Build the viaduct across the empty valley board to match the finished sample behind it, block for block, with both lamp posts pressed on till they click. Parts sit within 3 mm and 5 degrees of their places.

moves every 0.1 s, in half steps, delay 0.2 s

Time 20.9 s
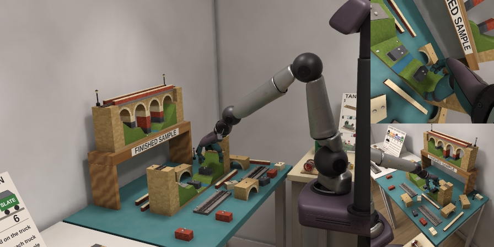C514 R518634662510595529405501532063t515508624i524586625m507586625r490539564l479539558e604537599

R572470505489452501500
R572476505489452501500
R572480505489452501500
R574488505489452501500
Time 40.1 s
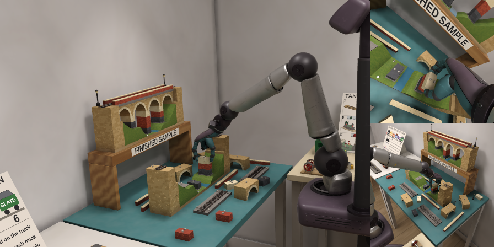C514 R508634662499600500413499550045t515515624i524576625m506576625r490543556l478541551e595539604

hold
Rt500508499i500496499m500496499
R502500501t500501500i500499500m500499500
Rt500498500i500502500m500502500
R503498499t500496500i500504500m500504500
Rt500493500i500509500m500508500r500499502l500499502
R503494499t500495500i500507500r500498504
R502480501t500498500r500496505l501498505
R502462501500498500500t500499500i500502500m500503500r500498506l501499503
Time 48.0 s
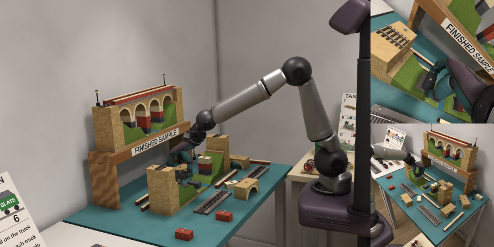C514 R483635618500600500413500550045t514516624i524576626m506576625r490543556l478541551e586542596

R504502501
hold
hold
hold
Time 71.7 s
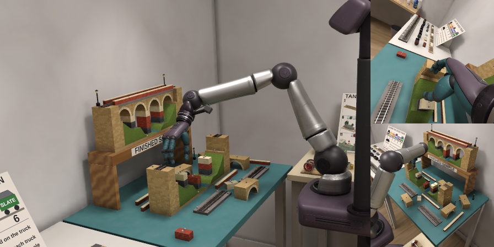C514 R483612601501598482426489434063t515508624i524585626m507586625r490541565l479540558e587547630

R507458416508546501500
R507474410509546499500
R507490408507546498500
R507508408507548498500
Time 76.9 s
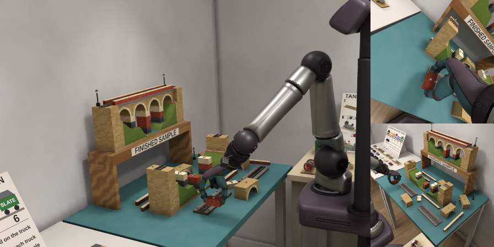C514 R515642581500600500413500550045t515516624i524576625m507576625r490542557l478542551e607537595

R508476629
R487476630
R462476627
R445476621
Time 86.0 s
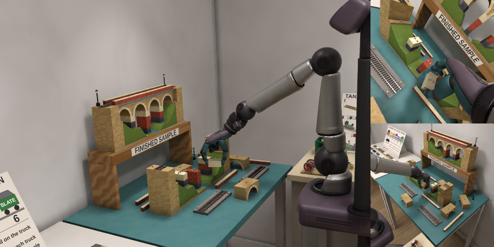C514 R513631642493600502403492522045t515515625i524575626m506575625r490541557l478540552e611536604

R427482491499536502500e442508477
R434488483501530503500e444510471
R455506483501520503500
R480522489
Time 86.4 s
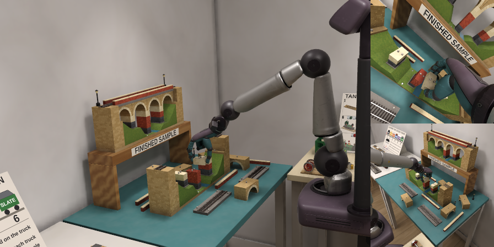C514 R500628642493600503411492544045t515515625i524575626m506575625r490542556l478541551e601538601

R498526499500504500500
hold
hold
hold
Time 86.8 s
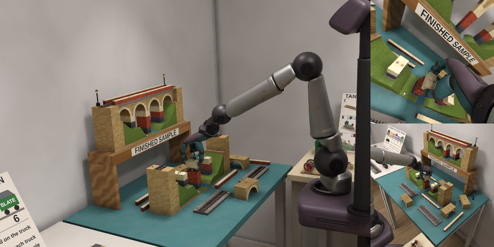C514 R495631640493600504414491550045t515515625i524575626m506575625r490542556l478541551e597539599

hold
R502500501
R500504500501498498500
R500506500
R502510501
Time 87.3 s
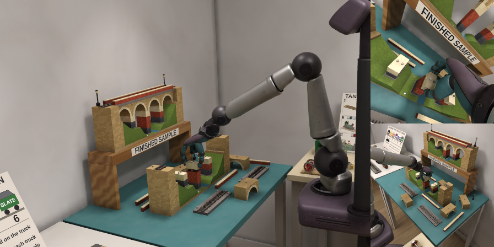C514 R495632640493600505414492550045t515515625i524575626m506575625r490542556l478541551e596539600

R504510501
R504512501
R502510501
hold
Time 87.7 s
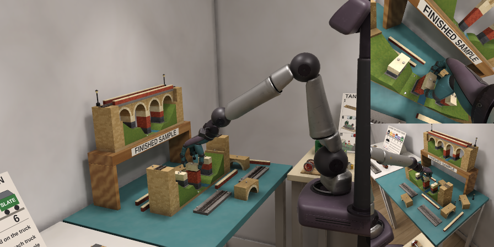C514 R495633640494600505413492549045t515515625i524575626m506575625r490542556l478541551e595539600

hold
R504500501t500514498i499493499m500493498r500501500
R504498501t500506499i500497499m500497499
Rt500499500i500501500m500501500r500499500
Rt500498500i500503500m500503500r500499500
Rt500496500i500505500m500504500
R503494499t500493500i500509500m500508500r500499502l501499502
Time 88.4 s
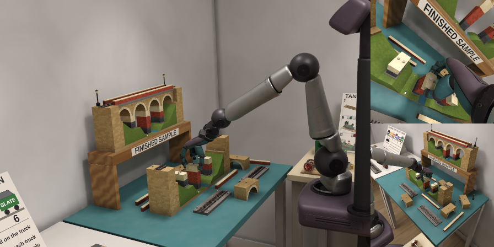C514 R495634640494600505413492549048t515513624i524576626m506576625r490542556l478541551e595539600

R503480499t500496500i500507500r500499506l501498505
R502460501500502500500t500497500i500505500m500505500r500499505l500499504
R503442518498506499500
R503434543498514499500r500500502l500500502
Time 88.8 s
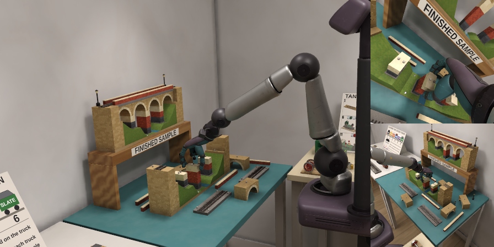C514 R495632640494600505413492549062t515508624i524585626m506584625r490540560l479540554e596539600

R503448581497524497500r500500502
R504470611497532497500r500500502
R502496629497538497500r500500502l501500502
R502512635497542497500r500500502
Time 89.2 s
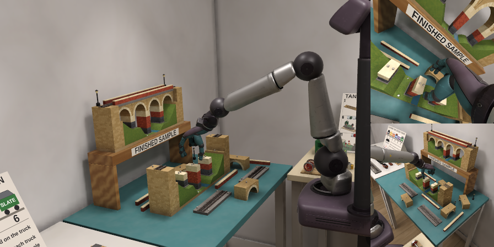C514 R495623648495600504418494557064t515507624i524586626m506585625r490540563l478539557e596539601

R504520636497546497500r500500502
R506522635497548497500l500500501
R512520630496548499500r500500501
R518520624498546499500
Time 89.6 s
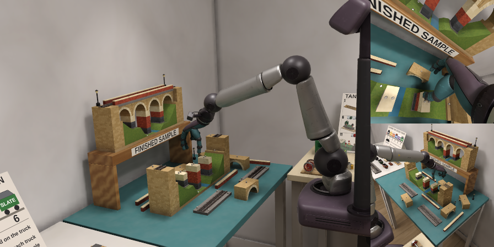C514 R495625671498600502435497576064t515507624i524586626m506585625r490540565l479539559e584543605

R528522621497542501500
R538524620500534500500
R548524617499522502500
R557522609
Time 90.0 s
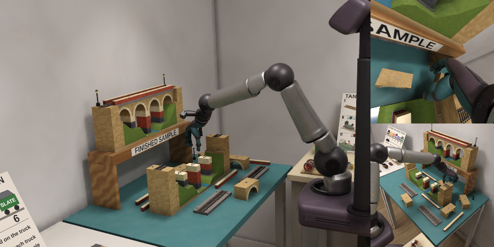C514 R498629693499600500458499591064t515507624i524586626m506585625r490540566l478539559e573549612

R561522602500500500500
R562520594500492500500
R556526579500486500500
R549530562500484500500
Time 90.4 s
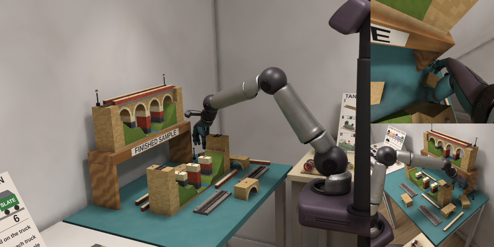C514 R508633711499600500463500593064t515507624i524586626m506585625r490540566l478539559e573552623

R534536538501488498500
R519536519501492498500
R507526504500496500500
R502514501
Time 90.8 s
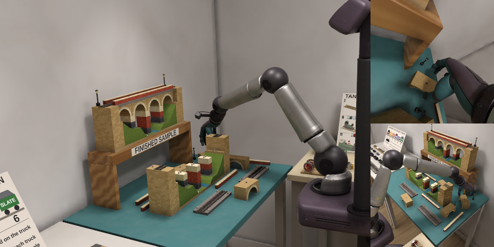C514 R515638722500600500456500590064t515507624i524586626m506585625r490540566l478539559e576553631

hold
hold
hold
R503506499
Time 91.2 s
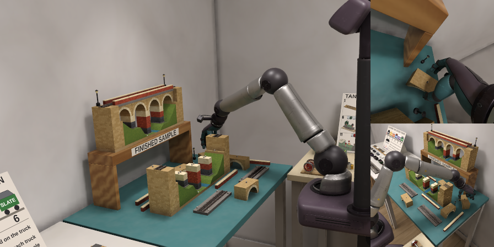C514 R515641722500600500455500589064t515507624i524586626m506585625r490540566l478539559e576554632

R501516498
R501524498
R501526498t500505500i500496500m500495500
R503524499
R503518499i500495500m500495500
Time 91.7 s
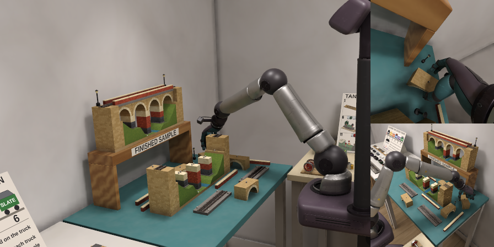C514 R515644722500600500455500589063t515507624i524586626m506585625r490540566l478539559e575555633

R502512501t500504500i500495500m500495500
Rt500504500i500495500m500495500
Rt500504500i500495500m500495500
Rt500504500i500494500m500498500
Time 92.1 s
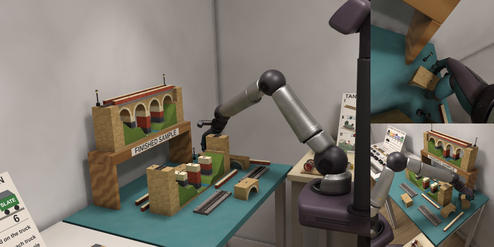C514 R515647722500600500455500589051t515513624i524580626m506578625r490540566l478539559e574555633

Rt500499500i500494500m500500499
Rt500504499i499498499m500497499
Rt501513499i499496499m500494499r500500498l501500498
R501494498t502522496i499493498m500491498r500500497
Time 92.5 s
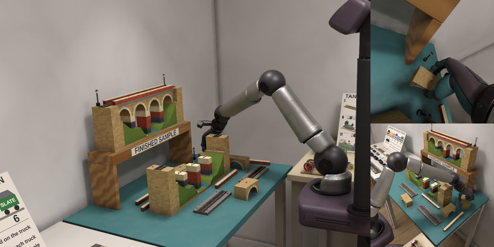C514 R515647722500600500455500589048t515513624i524575626m506576625r490540566l478539559e574555633

R499480496t502522497i499491499m500491498l501500497
R495464490502502501500t501521496i499489498m500489497r500500497
R482452471502504501500r500500497l500500498
R465452446502506501500l500500498
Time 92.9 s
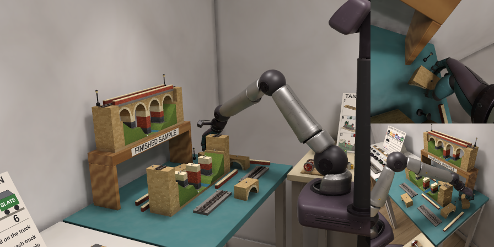C514 R515645722500600500455500589045t515516624i524576625m506576625r490540563l479539556e575555632

R448456422500500500500r500500497l500500498
R440460407501492498500
R440460402503482499500r500501497l500501498
R444458402502474501500
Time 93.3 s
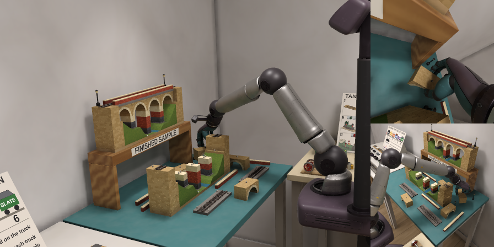C514 R509639713500600501456499590045t515516624i524575625m507575625r490540560l479540554e574553625

R453454407504466501500
R460448411503458503500r500501498l500501498
R469442416503454503500
R478438421501452503500
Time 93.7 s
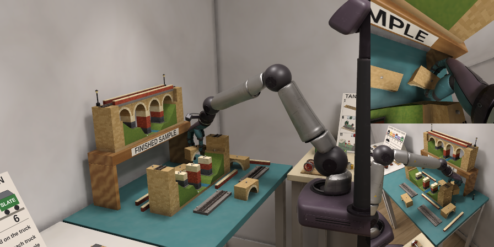C514 R498630694499600503440497580045t515516624i524575625m507575625r490541557l478541552e578547616

R498434423500454500500r499502499l500501500
R523434425499458497500
R555444434497466497500
R579456446497474497500
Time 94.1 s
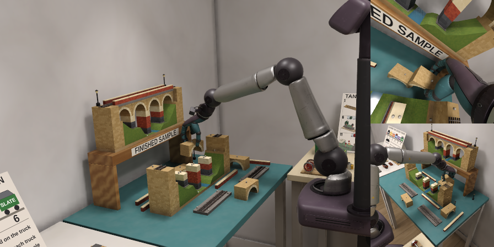C514 R496621682498600503422496563045t515516624i524575625m507575625r490543556l478542551e586544615

R587476459494484498500
R578492467
R555514480
R532526492
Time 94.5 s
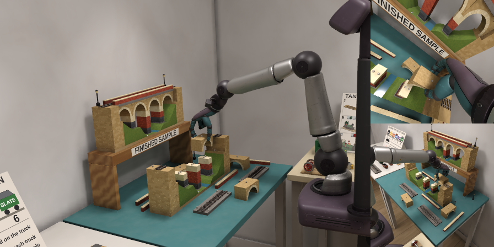C514 R509614672499600501414499550045t515516624i524575625m507575625r490543556l478542551e603538610

R516524501499500497500
hold
hold
R503498499
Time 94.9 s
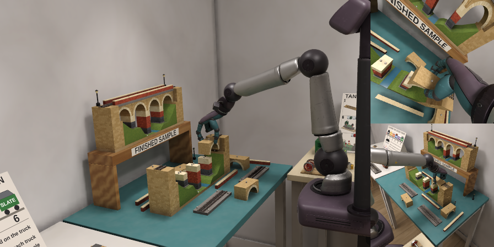C514 R513618671500600500414500550045t515516624i524575625m507575625r490543556l478542551e605537609

hold
R503498499
R503500503
R506502506501500498500
R506506506
R505508504503500499500
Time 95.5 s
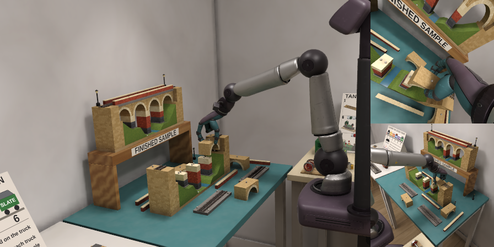C514 R514619672500600500414500550045t515516624i524575625m507575625r490543556l478542551e605537609

R502512501
R502512501
hold
hold
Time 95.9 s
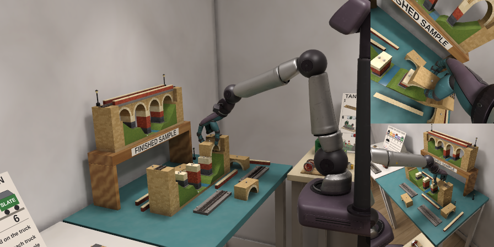C514 R514621672501600501414500550045t515516624i524575625m507575625r490543556l478542551e604538609

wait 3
R503500499
hold
hold
Rt500512498i500494499m499493498
Rt500501500i500499500m500499500
Rt500498500i500502500m500502500
Rt500497500i500504500m500504500
R503498499t500494500i500508500m500508500r500499502l500499501
R503494499t500494500i500507500m500507500r500498504l500499502
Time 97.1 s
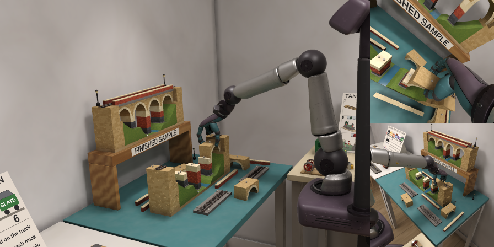C514 R514621672501600501414500550050t515513624i524578625m506578625r490543556l478542551e604538610

R504480499t500497500r501497505l501498505
R502464501t500498500i500503500m500503500r500499506l501499503
R485448499500504500500l501499505
R463440498498508499500r500500504l501499504
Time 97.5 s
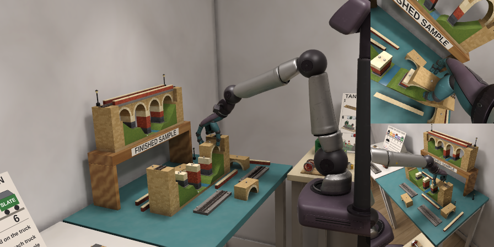C514 R514619672501600501414500550062t515508624i524585625m506585625r490540561l478540555e605537609

R427444497498514499500r500500502
R402462497499518502500t500501500r500500502
R394506495499522502500l500500501
R405552494499522502500
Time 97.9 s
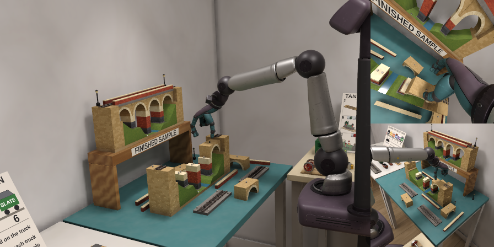C514 R504610672501600500417501556064t515507624i524586625m506586625r490540565l479539559e599539610

R429588493499520502500
R447604495499516502500
R460602501501510503500
R462592506
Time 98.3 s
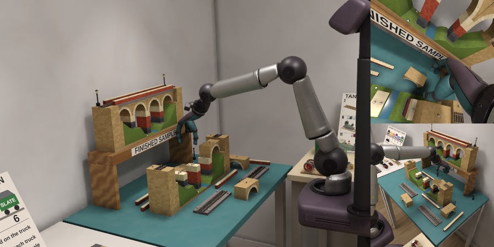C514 R489621671501600500425501566063t515508624i524586625m506586625r490541566l479539560e585543612

R466576514501500503500
R469562517
R480550515500498500500
R491538510500498500500
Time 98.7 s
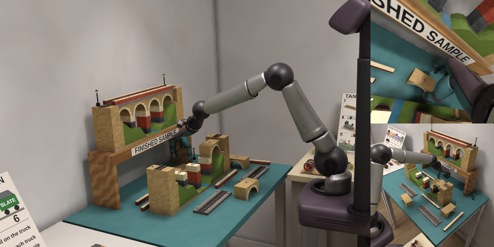C514 R483636672500600500426500567063t515508624i524586625m506586625r490541566l479539560e575549615

R499522504
hold
hold
hold
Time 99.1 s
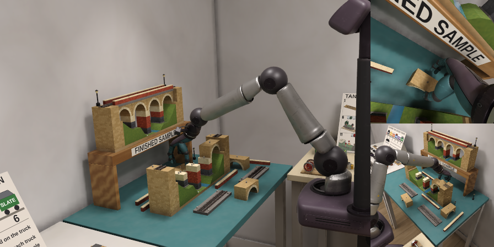C514 R481641674500600500425500566063t515508624i524586625m506586625r490541566l479539560e572551617

R502508501
R502518501
R502526501
R502526501t500505500i500495500m500495500
R502524501
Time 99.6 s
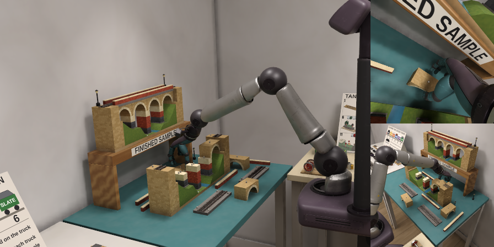C514 R481644674500600500425500566063t515508624i524586625m506586625r490541566l479539560e571552617

R502518501t500505500i500495500m500495500
R502510501t500504500i500495500m500495500
Rt500504500i500495500m500495500
Rt500504500i500495500m500495500
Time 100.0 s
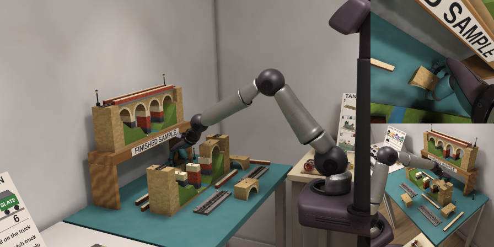C514 R481647674500600500425500566051t515514624i524580625m506580625r490541566l479539560e570553617

Rt500499500i500498500m500500501
Rt500507499i499497499m500497499r500500499l500500499
Rt501515498i499494499m500494498r500500497l500500497
Rt501521496i499491499m500491497l501500497
Rr500500497
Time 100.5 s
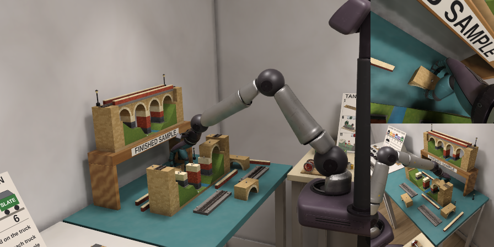C514 R481648674500600500425500566046t515516624i524577625m506577625r490541565l478539558e570553617

Rt501521496i499489498m499489497r500500497l501501498
Rl501501498
R502496501r500500497l500500498
Rl500500498
Rm500490498r500501497l500500498
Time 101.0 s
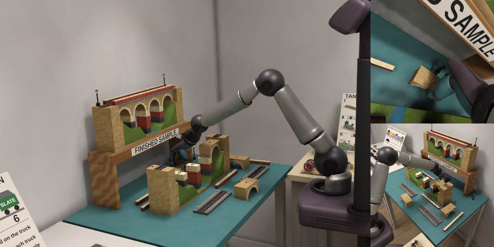C514 R481648674500600500425500566045t515516624i524576625m506576625r490540560l479540555e570553617

hold
R502498501r500501498l500501498
hold
R502490501
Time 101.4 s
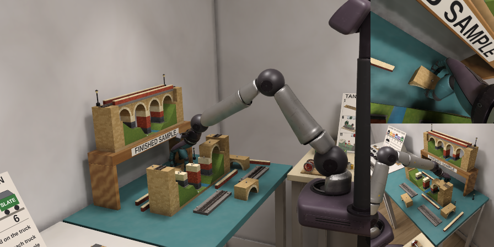C514 R481647674500600500425500566045t515516624i524576625m506576625r490541557l478541552e570553617

R502476501r500501499l500501499
R503456492
R506438481499496502500
R507424466499492502500
R507410454500490500500
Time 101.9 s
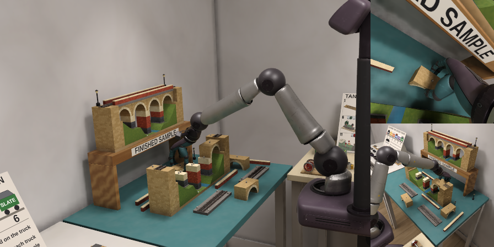C514 R481643673500600500425500566045t515516624i524576625m506576625r490542556l478542551e573551616

R512404443500488500500
R524402434500486500500
R540406431500486500500
R552412433500486500500
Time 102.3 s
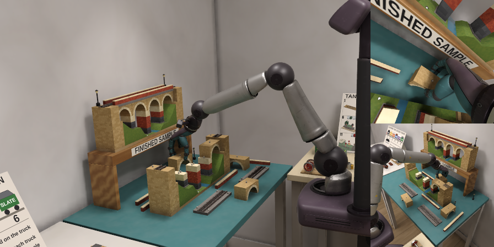C514 R482628665499600500421500562045t515516624i524576625m506576625r490542556l478542551e582545612

R561426436500486500500
R570440441500486500500
R569470455499488497500
R559506473499492497500
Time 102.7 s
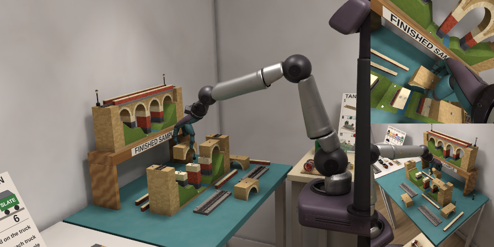C514 R491614654499600500416499555045t515516624i524576625m506576625r490542556l478542551e597539606

R542534493
R524542504500498500500
R511530506
R505516504
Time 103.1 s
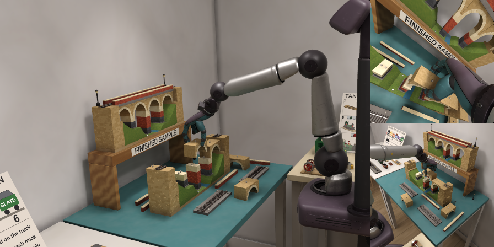C514 R500615649500600500414500551045t515516624i524576625m506576625r490542556l478542551e604537605

hold
hold
hold
R504500501
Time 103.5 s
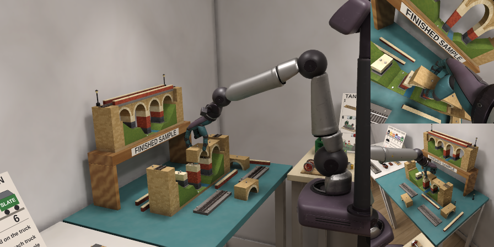C514 R501618650500600500414500551045t515516624i524576625m506576625r490542556l478542551e603537605

R505502504501500498500
R506506506
R505508504
R504510501
R504512501
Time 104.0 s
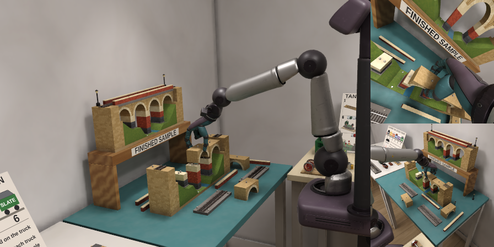C514 R501619650501600501414500551045t515516624i524576625m506576625r490542556l478542551e603537605

R504510501
R504506501
hold
hold
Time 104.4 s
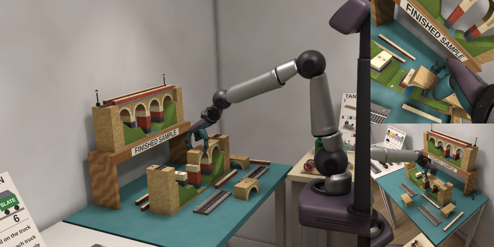C514 R502621651501600501414500551045t515516624i524576625m506576625r490542556l478542551e602538605

R502500501t501512499i500494500m500494499
Rt500501500i500499500m500499500
R502498501t500498500i500502500m500502500
Rt500497500i500504500m500504500
Rt500494500i500507500m500508500r500499502l500499501
R502494501t500494500i500506500r500500504l500498504
R502480501t500497500m500504500r500499503l501497504
R503464499502500501500t500498500i500503500m500502500r500499506l501499505
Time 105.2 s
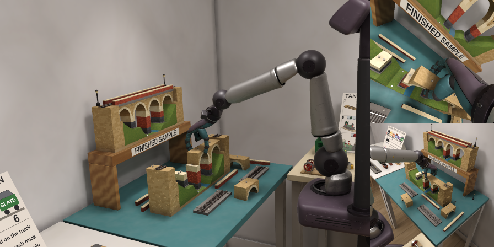C514 R501621651501600501414500551056t515511624i524582625m506583626r490542557l478541552e602538605

R519450487504502499500
R541446471508502496500r500499504l500500503
R567448450511504493500
R586460436516506490500r500500502l500500502
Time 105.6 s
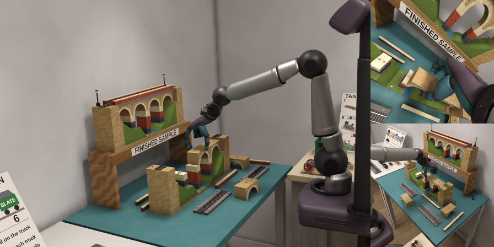C514 R503615650501600502414500551063t514508624i524586625m506586626r490540564l479539557e607537603

R598482425519506487500
R603506422521508486500
R600536426522508484500
R593560429522508484500
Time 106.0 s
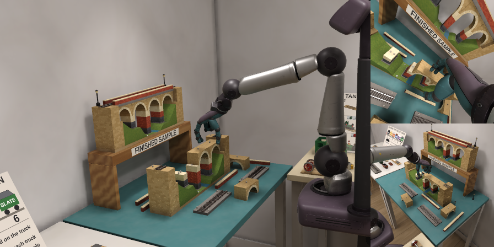C514 R517610639507599511416500554063t514508624i524586625m506586626r490540566l478539559e624536599

R584578437522508484500
R574588442521506486500
R565588450520506485500
R556582457515506488500
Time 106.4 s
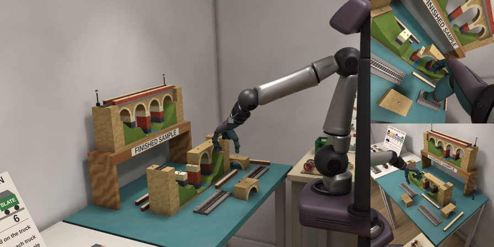C514 R533620627516596524418499558063t514508624i524586625m506586626r490540566l478539559e632537599

R547572467512506489500
R535564476
R522554484
R511544493501500498500
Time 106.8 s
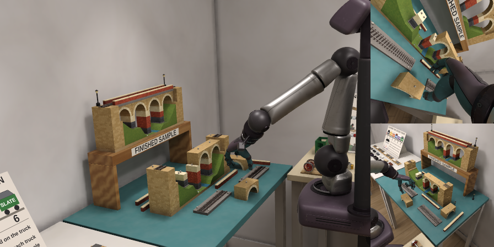C514 R543633620523592532420499560063t514508624i524586625m506586626r490540566l478539559e627536600

R504526499
R502512501
hold
hold
